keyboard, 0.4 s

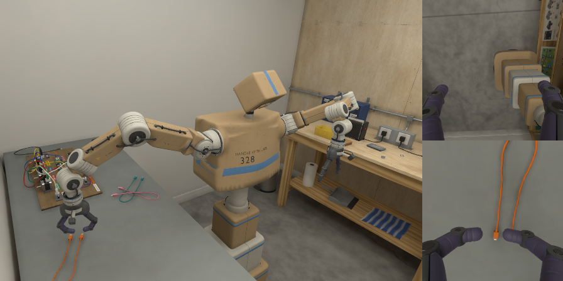R -441 724 798, -3 100 8, -96 0 -28, 25, tips 0 -21 130, 0 21 131. L 585 595 1105, 0 100 0, -80 0 -59, 126, tips 0 75 146, 0 -74 147. Base. Camera 814, 2 38 92, 100 -6 0

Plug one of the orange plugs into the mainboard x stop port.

R> a28 f39 w54 i7 e3 j5 x1
